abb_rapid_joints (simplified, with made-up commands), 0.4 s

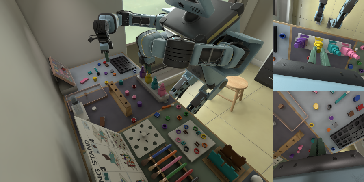R joints 125 43 -84 94 94 -98 71, 550 -239 176, 0 1 -100, -34 -94 -1, 4. L joints 138 3 -103 106 -66 72 101, 341 -63 127, -18 -2 -98, -8 100 0, 14. Torso joints 345. Base. Camera 728 602 666, -30 -67 -68, -90 43 -3
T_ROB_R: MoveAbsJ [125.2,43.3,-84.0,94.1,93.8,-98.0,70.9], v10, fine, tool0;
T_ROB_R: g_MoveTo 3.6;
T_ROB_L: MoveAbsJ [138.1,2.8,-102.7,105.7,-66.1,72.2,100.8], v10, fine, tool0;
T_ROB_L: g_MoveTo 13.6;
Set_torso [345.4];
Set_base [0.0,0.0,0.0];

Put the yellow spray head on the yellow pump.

T_ROB_R: MoveAbsJ [125.2,43.2,-84.0,94.0,93.8,-98.0,70.8], v10, fine, tool0;
T_ROB_R: g_MoveTo 6.8;
T_ROB_L: MoveAbsJ [136.6,2.0,-102.5,104.7,-67.1,74.1,92.5], v20, fine, tool0;
T_ROB_L: g_MoveTo 8.6;
